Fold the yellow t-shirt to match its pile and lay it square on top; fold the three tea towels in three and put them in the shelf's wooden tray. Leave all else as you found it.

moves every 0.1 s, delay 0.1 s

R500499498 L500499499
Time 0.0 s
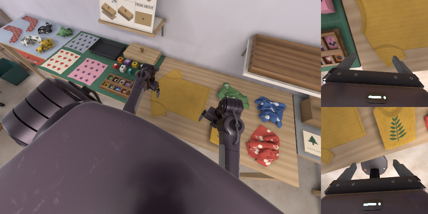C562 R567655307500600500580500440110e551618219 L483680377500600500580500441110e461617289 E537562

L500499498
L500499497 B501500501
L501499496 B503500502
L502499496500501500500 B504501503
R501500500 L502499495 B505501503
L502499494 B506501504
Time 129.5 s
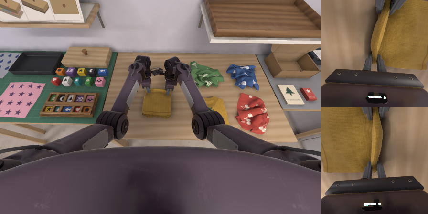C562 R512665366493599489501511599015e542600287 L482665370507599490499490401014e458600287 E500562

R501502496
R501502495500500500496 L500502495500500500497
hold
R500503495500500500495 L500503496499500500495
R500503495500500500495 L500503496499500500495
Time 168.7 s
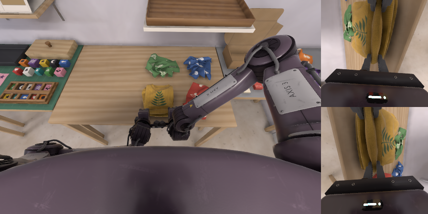C562 R513652329488564576497423564015e570551313 L482652326503564577504576436020e406605260 E500562

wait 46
R500499499500500500504 L500499499500500500504
hold
hold
hold
R501500498
hold
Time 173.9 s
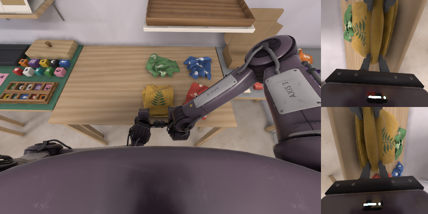C562 R513652329488564576497423564024e570552313 L482652326503564576504576436024e406605260 E500562

hold
L501499498
hold
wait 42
R500499497 L500499497
R500499495 L500499495
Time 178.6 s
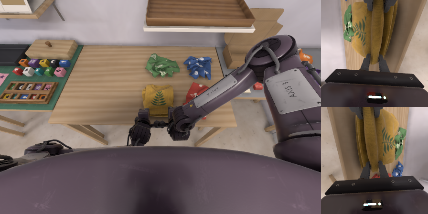C562 R513652329488564576497423564024e570551313 L482652326503564576504576436024e406605260 E500562

R500499494 L500499494
R500499493 L501498493
R500498490 L501498490
R500498488 L501498488e503504492
R500498487 L500498487e503505489
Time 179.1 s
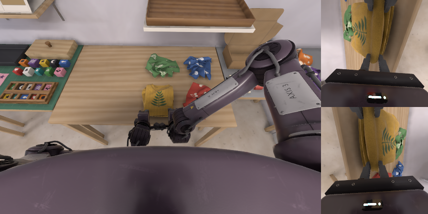C562 R513652325488564576497423564024e573554312 L482652323503564576504576436024e406606259 E500562

R500498487 L500497487e503505488
R500497487 L500497488e503505489
R500496489500500500503 L501497489e503504489
R500494491 L501494491e503504489
R500490493500500500504 L500489493501500500504e504504490
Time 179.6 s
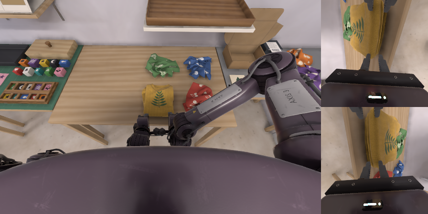C562 R513651319488564576497424564024e577561310 L482651317503564576504576436024e407608252 E500562

R500485494 L500484493e506506484
R500480494 L501480494500500500506e510508474
R500476495 L501477495e515509466
R500475496 L500475496e518509465
R501483497501500500500 L500483497e514505478
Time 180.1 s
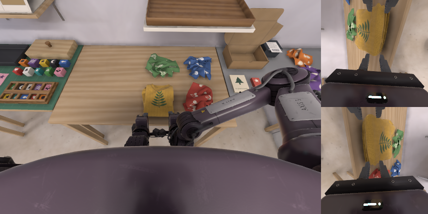C562 R513642316489565575497424565028e590568303 L482642314503564576504576436030e412612240 E500562

R500493499501500500503 Le506502492
hold
hold
hold
hold
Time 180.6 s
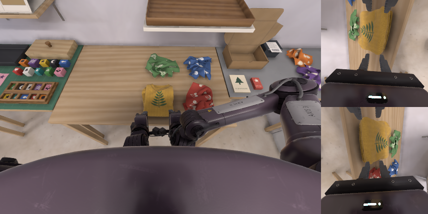C562 R513637316489564576496423564031e594571299 L482637313503564577504576436030e415613234 E500562

hold
hold
hold
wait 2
R500498499 L499498499
R500494499e499494501 L499494499e500494501
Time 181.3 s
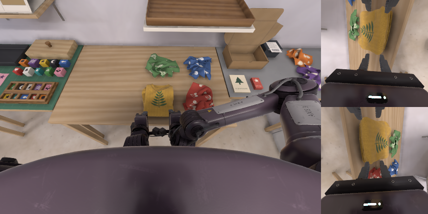C562 R513637316489564576496423564031e594571299 L482638313503564577504577436030e415613234 E500562

R500488499e498487502 L500488499e501488501
R500482499e499481501 L501482499e501483501
R500477499e503482497 L500477499e502481501
R500474499e505484494 L500474499e504481499
R500476499e502482497 L500476499e503481500
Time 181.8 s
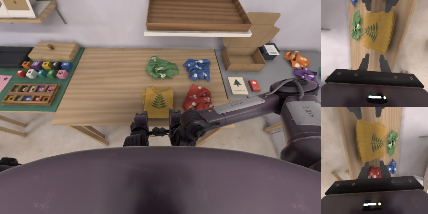C562 R513637316489564576496423564031e595572298 L482637313503564577504577436030e416613234 E500562

R499479499e499479501 L500479499e501480501
R499480499e498478502 L500480499e500480501
R499480499e499479501 L499480499e500480501
R499479499e500480500 L499480499e501480500
R500479498e500480500 L500480499e501481500
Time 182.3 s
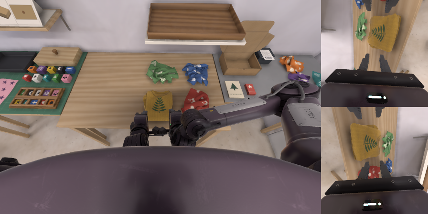C562 R513636316488564576496423564031e595573297 L482636313503564577504577436030e416614234 E500562

R500480498e499479501 L501480499e501481501
R500481499e498478502 L500480499e500480502
R500480499e498478502 L500480499e499480502
R500479499e499478501 L500480499e500479502
R499479499e499478501 L500480499e500479502
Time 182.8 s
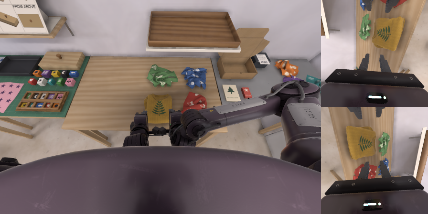C562 R513636316488564576496423564031e595573297 L482636313503564577504577436030e416614234 E500562

R499482499e496476504 L499481499e498479502
R500487499e493476507 L499487498e497480501
R500493499e495485505 L500494499e498489501
L500498499
hold
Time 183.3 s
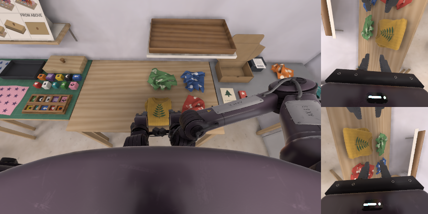C562 R513638316488564576496423564031e593571300 L482638313503564577504577436030e415613234 E500562

hold
hold
hold
L500499500
L501500505501499499500
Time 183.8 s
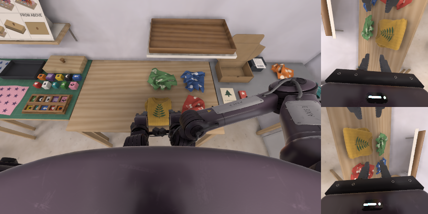C562 R513638316488564576496423564031e593571299 L482638313503564577504577436030e415613234 E500562

L502502513501497497500
L503503521501495495500e508503506
L503504528501493494500e511504507
L502506535501491492500e512505511
L500509541501490491500e512505514
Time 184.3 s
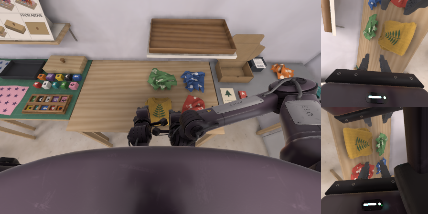C562 R513638316489564576496423564031e593571299 L483640325501563578516577438030e418615237 E500562

L496512545499488490500e514505515
L490515548497485488500e516504517
L485518549495483486500e517503518
L480522546493481485500e518502519
L476525542490478485500e519501520
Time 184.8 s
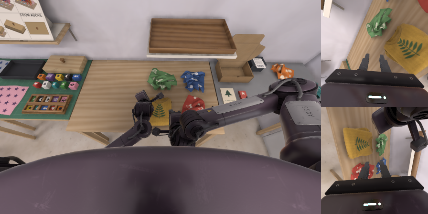C562 R513638316489564576496423564031e594572299 L478648351493567574549567443030e426617245 E500562

L474528536489477484500e520501520
L474531527488476483500e520500518
L475532517486476483500e519499518
L479532509485476484500e519498518
L485531502485477485500e518497517
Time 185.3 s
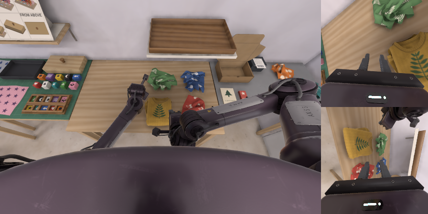C562 R513638315489564576496423564031e594571298 L465666367488585551586534463030e436617255 E500562

L491528497486479486500e517496516
L495524493487481487500e515496514
L499520490488484489500e512496512
L502516489490487492500e510496511
L503511491492491494500e508497509
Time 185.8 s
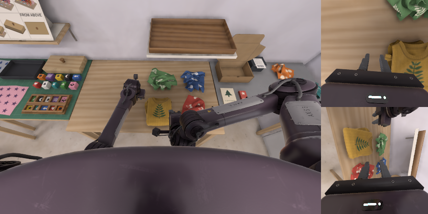C562 R513638315489564576496423564031e594572298 L462680364496597524600506492030e445616262 E500562

L502507493495494496500e505498507
L501502497498497498500
hold
L500499499
hold
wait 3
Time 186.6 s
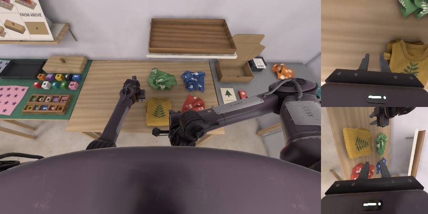C562 R513638315489564576496423564031e594572298 L462683362500598517600500500030e447615264 E500562

L499499499
hold
L499499498
hold
L499499499
L499499499500500500496
R502500501499503501500 L500504499
R506502502498506503500 L500509498500500500491
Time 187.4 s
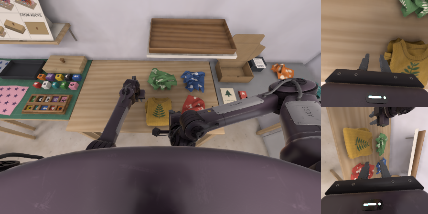C562 R513638316489564576497424564031e594572298 L462683362500598517600500500030e447615264 E500562

R509503503497508504500 L501510497499500500500
R509503504496509504503 L502510497499500500496
R510504505496509505500 L502510497
R511504505496510505505 L502509497500500500496
R512504506495511505500 L502509498
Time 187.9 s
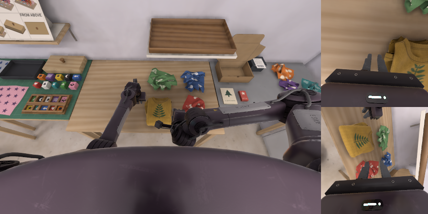C562 R518640318495569572514429569034e600575292 L463689361500599516600500500013e447615265 E500562

R513505505495512506500 L502508498499500500496
R513505506495513507500 L502507498
R513505507494513507505 L502506498
R514505507494513506500 L502505498
R514505507495514506500 L503504498500500500492
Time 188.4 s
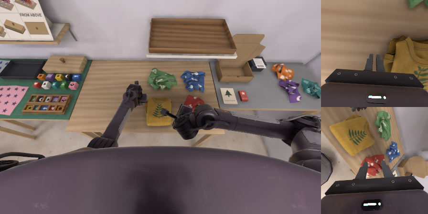C562 R526643322504577564539440570041e607586276 L464694361500599515600500500008e448614266 E500562

R514505507495514507500 L503503498499500500500
R515506508494514507504 L502502498
R516506508494515507500 L502501499
R517506508494516507500 L503500499
R516505509494515507500 L505499499
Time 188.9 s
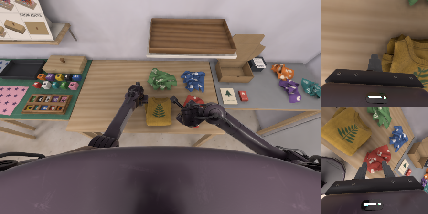C562 R534647327509585553564455562045e602602253 L466696361500599514600501500000e449613268 E500562

R517506509494515507505 L507499498
R517506508494516506500 L507499499
R516505508494515506500 L508500499
R516505508494515507500 L508500499
R516506507495515507504 L508499498
